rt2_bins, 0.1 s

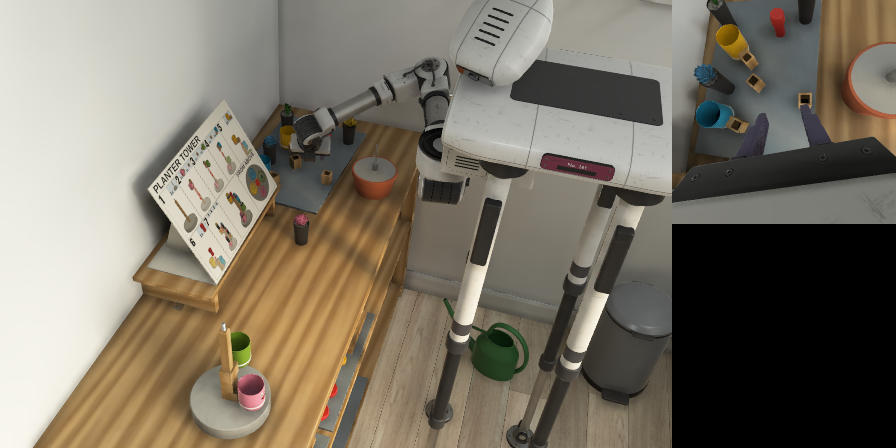R 650 -279 919, 12 -59 -80, -98 -21 0, 46. Base. Camera 129 1384 2164, 19 -73 -66, -96 -29 4

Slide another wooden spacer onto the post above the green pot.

0 122 117 120 126 128 117 149 128 128 128
